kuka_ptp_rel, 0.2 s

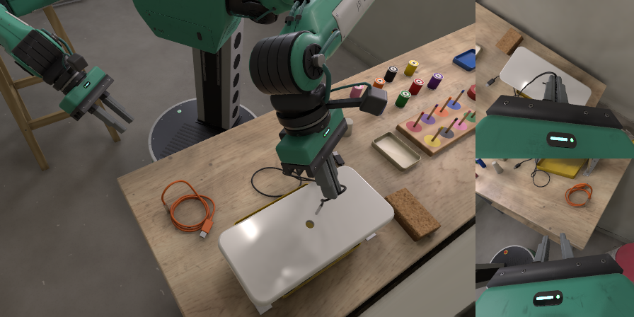R joints 89 21 -81 93 -69 56 -29, 574 117 119, -8 73 -68, 100 10 -2, 22. L joints -33 136 25 80 98 -83 94, 635 578 239, 10 51 -85, 98 -19 0, 2. Torso joints 478. Camera 956 550 664, -58 -23 -78, -41 91 3

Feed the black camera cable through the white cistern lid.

R: PTP_REL {A1 0.08, A2 0.01, A3 0.02, A4 0.06, A5 0.01, A6 0.02, A7 0.08}
L: PTP_REL {A1 -1.89, A2 -0.14, A3 2.08, A4 -1.55, A5 -0.84, A6 -0.63, A7 -0.30}
L: GRIP(0.0)
